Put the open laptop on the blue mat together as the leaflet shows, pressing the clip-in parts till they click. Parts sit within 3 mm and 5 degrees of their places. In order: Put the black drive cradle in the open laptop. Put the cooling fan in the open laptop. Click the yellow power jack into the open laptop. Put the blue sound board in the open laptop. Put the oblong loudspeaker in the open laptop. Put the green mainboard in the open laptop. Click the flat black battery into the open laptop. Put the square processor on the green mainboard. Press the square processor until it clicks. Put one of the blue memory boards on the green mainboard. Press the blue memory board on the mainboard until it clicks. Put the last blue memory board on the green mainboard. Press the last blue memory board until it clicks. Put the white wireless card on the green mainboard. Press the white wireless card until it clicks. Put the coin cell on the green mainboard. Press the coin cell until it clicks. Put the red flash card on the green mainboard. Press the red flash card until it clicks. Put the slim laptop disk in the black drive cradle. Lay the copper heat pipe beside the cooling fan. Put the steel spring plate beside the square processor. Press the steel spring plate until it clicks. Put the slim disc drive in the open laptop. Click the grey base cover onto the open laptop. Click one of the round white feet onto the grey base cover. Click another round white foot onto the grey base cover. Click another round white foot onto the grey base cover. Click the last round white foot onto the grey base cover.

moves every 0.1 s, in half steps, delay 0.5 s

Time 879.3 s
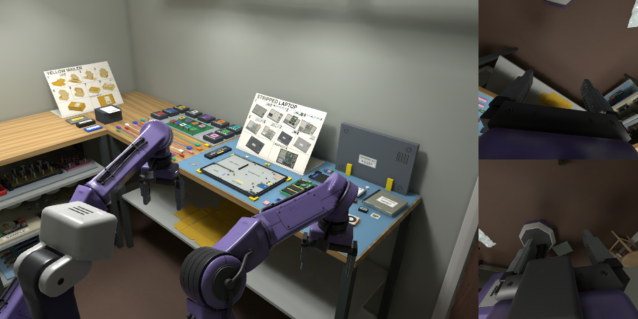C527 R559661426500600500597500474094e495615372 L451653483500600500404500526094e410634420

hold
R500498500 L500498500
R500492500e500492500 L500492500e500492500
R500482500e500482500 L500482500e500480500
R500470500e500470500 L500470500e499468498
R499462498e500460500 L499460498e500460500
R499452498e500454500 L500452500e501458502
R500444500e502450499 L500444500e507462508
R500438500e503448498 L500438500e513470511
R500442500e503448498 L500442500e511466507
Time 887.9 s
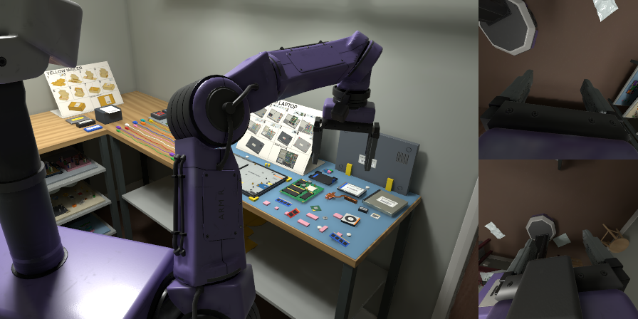C527 R559589426500600500597500474094e495542372 L355678438500600499430501571094e308607370

hold
hold
R499506498498498501500
R495522496492494507500
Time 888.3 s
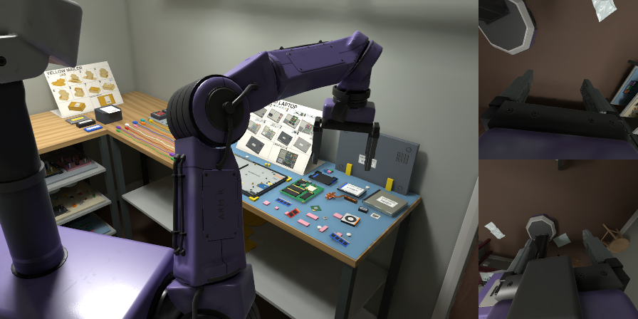C527 R559589426500600500597500474094e495542372 L354677437500600500430500571094e308607369

R488546491485488513500
R479570484476482523500
R471590477468476530500
R461606467460468539500e553516525
R451616454455460546500e564522528
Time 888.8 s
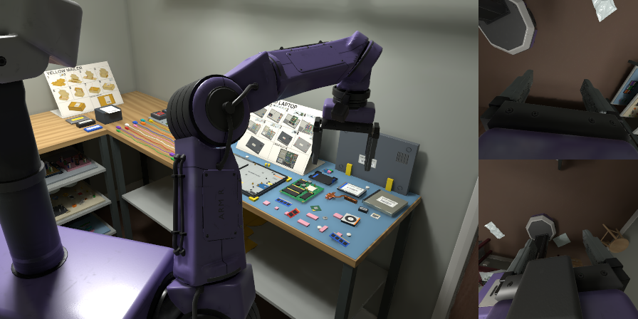C527 R558590426499600499597501475094e496542372 L354677437500600500430500571094e308607369

R441622441451452556500e574528529
R434620429449446564500e579538533
R440612424451448567500e590544532
R457606425459460558500e600548521
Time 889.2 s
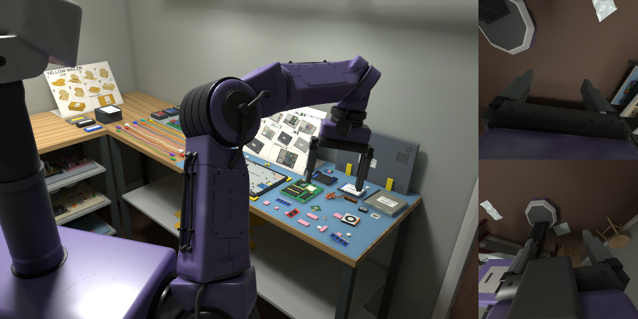C527 R553604422484597480598514487094e501544376 L354677437500600500430500571094e308607369

R475604432467472544500e608552507
R480604433476478534500e613558496
R477602435482480533500e614564486
R473600437489480534500e614572474
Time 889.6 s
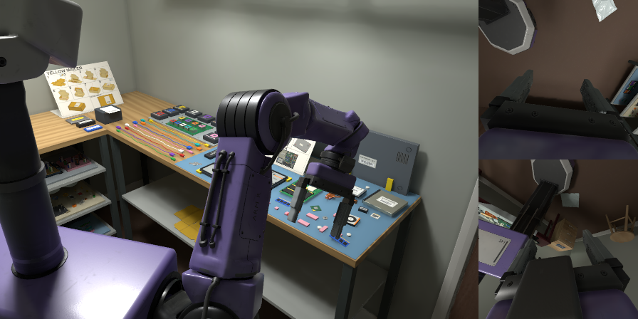C527 R544623412466578448590543506094e511548380 L354677437500600500430500571094e308607369

R470596439496480532500e613580463
R467590443504480532500e608588452
R467584450512484530500e601590440
R469578458521488525500e595594425
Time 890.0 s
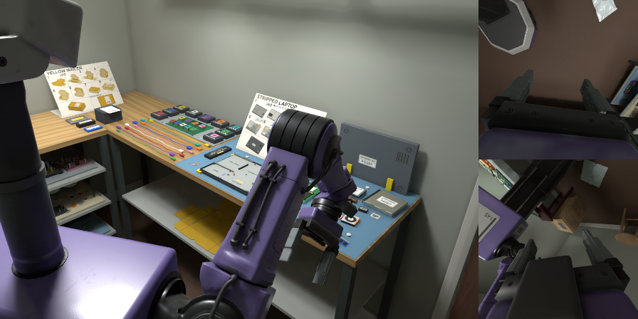C527 R539642400458555427572568510094e530557382 L354677438500600500430500571094e308607369

R474572467528492521500e586596412
R480568477534498515500e572596401
R489562485538504510500e559594390
R500556493541510504500e545586382
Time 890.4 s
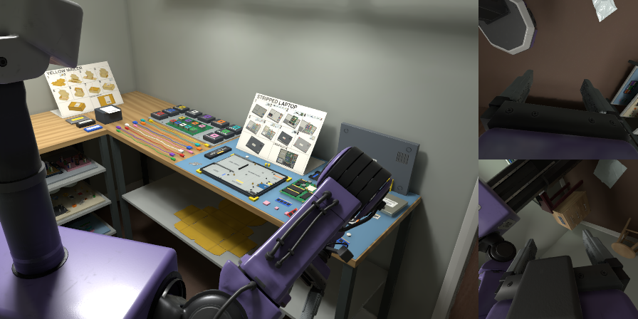C527 R533659389458544421555582516094e550571377 L354677438500600500430500571094e308607369

R515548498545516498500e533580375
R529544502542522490500e521570371
R545536502543526482500
R562530499540530477500
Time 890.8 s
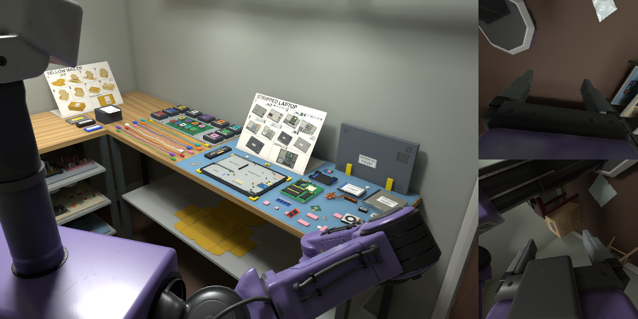C527 R528674383455553429543583535094e568593358 L354677437500600500430500571094e308607369

R576520496537532472500e482540372
R586514490532534468500e474526379
R597506481528534464500e465516386
R603500471524534461500e459508392
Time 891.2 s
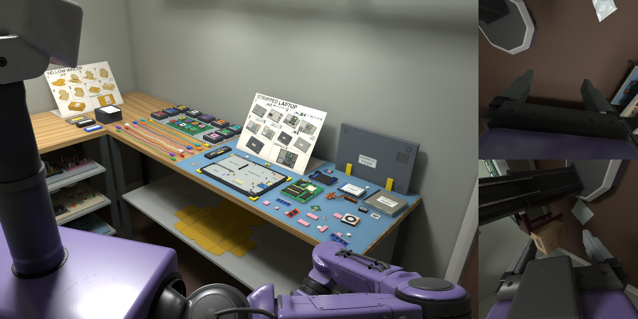C527 R533682383451572451552570550094e572605336 L354677437500600500430500571094e308607369

R605490466521532460500e455504406
R601486459517528461500e455496417
R594480455513526463500e455492425
R584478454508524466500e459492440
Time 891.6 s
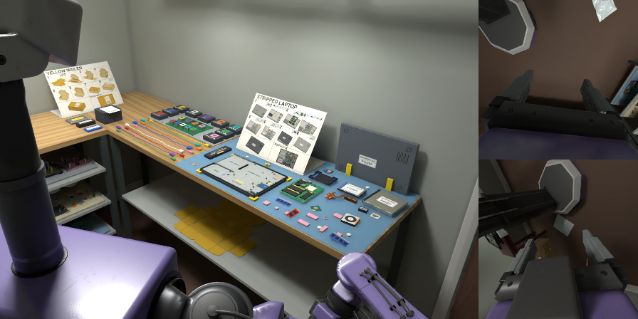C527 R547685382458588478573547550094e568611314 L354677437500600500430500571094e308607369

R574476456505520469500e462492450
R562478460503516473500e467490459
R550482467503514477500e473492469
R536484475502510483500e480492477
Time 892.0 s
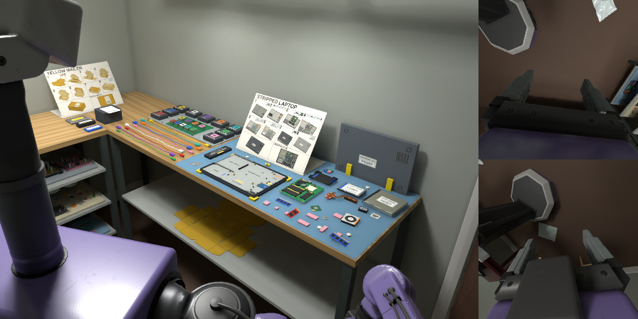C527 R564683376476597494588525540094e562612301 L354677437500600500430500571094e308607369

R523490484501506490500
R509494492
hold
R500500500
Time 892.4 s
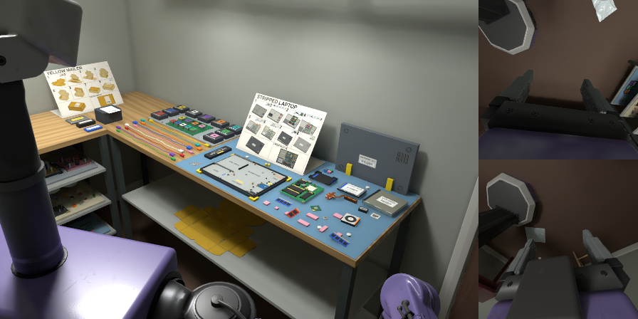C527 R577679368494600499595506529094e555610291 L354677437500600500430500571094e308607369

hold
hold
B501500501
B507500502
